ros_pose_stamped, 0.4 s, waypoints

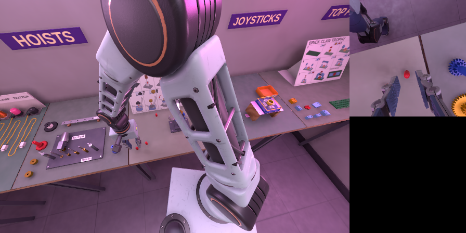R 209 373 909, -1 0 -100, -31 95 0, 34. Camera -9 143 1520, 56 6 -83, 11 -99 0
pose: {position: {x: 0.2089, y: 0.3733, z: 0.9094}, orientation: {x: 0.157, y: -0.988, z: -0.001, w: 0.005}}
gripper: {position: 0.0336}

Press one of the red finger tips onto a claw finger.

pose: {position: {x: 0.2094, y: 0.3716, z: 0.8920}, orientation: {x: 0.157, y: -0.988, z: -0.001, w: 0.001}}
